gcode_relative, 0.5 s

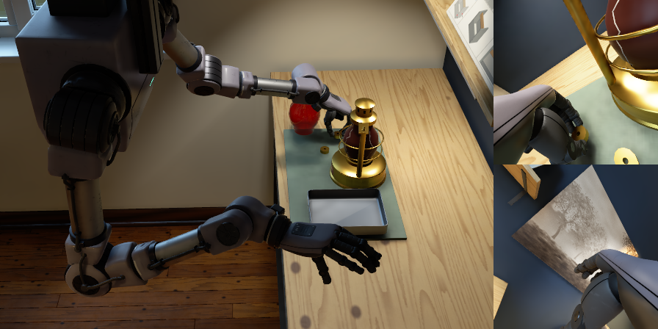R 505 -221 301, 65 -25 -72, 72 -12 69, 96, tips 15 -12 123, 26 105 124, 5 106 125, -16 106 122, -40 102 103. L 493 578 48, 0 -1 -100, -95 -32 0, 19, tips 14 -30 124, 22 -65 125, 5 -63 125, -12 -43 56, -28 -40 51. Base. Camera 430 -1086 1230, -10 78 -62, 99 11 -2

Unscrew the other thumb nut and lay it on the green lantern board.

T2 G91 G1 X0.7 Y0.4 Z-15.1 A0.0 B0.0 C0.0 S21.3
T2 M100 (thumb) -1.9 17.8 5.5
T2 M100 (index) 1.0 -10.1 2.9
T2 M100 (middle) 0.0 -7.4 2.3
